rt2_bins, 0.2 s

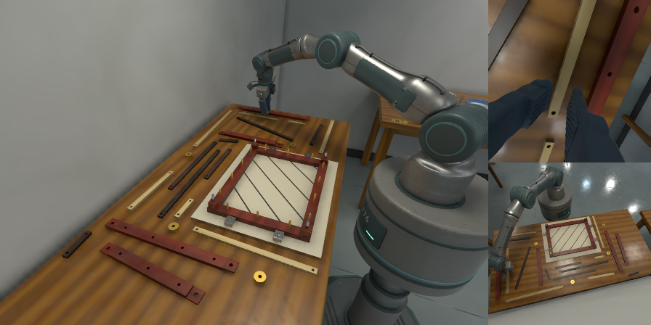R 411 -685 55, -14 -23 -96, -40 -88 27, 22. Base. Camera 577 563 576, -4 -83 -56, -100 4 2

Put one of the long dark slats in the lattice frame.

0 130 133 131 128 127 161 194 128 128 128
